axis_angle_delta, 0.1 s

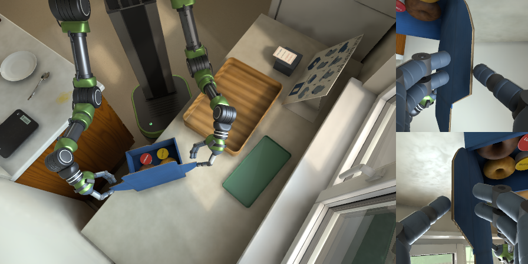R 747 -284 1022, 16 59 -79, -97 25 -1, 24, tips 0 -21 144, 12 20 146, -12 21 146. L 741 92 1016, 23 -79 -57, 96 27 1, 24, tips 0 21 145, 12 -21 146, -12 -21 146. Base. Camera 1046 45 2120, -36 8 -93, 28 96 -3

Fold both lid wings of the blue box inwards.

right position: 0.4 1.3 -1.7; rotation: -0.65 -0.69 -0.33 0.1; gripper: 1.9; thumb: 0.0 0.3 0.1; index: 0.0 -0.3 0.1; middle: 0.0 -0.2 0.0
left position: 0.5 -1.7 -1.3; rotation: 0.07 0.71 -0.70 0.4; gripper: 1.9; thumb: 0.0 -0.2 0.0; index: 0.0 0.3 0.0; middle: 0.0 0.2 0.0
base: 0.0 0.0 0.0
